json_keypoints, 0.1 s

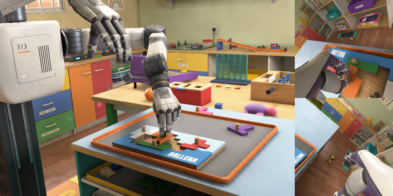R 609 -123 338, 0 0 -100, 100 0 0, 96, tips 15 -12 123, 21 106 124, 4 106 125, -13 107 122, -28 104 102. L 575 128 57, 0 0 -100, -79 61 0, 5, tips 15 -36 124, 24 -56 126, 6 -56 125, -10 -41 59, -22 -40 53. Camera 1130 -653 431, -59 76 -26, 80 60 -6
{"right": {"points": [608.8, -123.4, 458.5, 550.8, -123.4, 338.5, 666.8, -123.4, 338.5], "thumb": [14.9, -12.0, 123.1], "index": [21.1, 105.6, 124.2], "middle": [3.9, 106.3, 125.3], "ring": [-12.5, 106.7, 121.6], "little": [-28.1, 104.4, 102.2]}, "left": {"points": [575.4, 127.6, 176.6, 565.5, 135.7, 56.7, 585.3, 120.2, 56.6], "thumb": [14.9, -36.0, 124.2], "index": [24.2, -56.3, 125.5], "middle": [6.2, -56.0, 124.5], "ring": [-9.8, -41.4, 58.8], "little": [-21.6, -40.4, 53.4]}}

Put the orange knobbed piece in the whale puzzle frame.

{"right": {"points": [608.9, -123.4, 458.4, 551.0, -123.5, 338.4, 667.0, -123.4, 338.4]}, "left": {"points": [575.3, 127.5, 168.6, 567.5, 134.1, 48.7, 583.3, 121.8, 48.6], "thumb": [15.9, -41.9, 123.1], "index": [23.1, -51.8, 123.9], "middle": [6.0, -54.7, 124.0], "ring": [-9.7, -41.2, 59.4], "little": [-21.4, -40.4, 53.3]}}
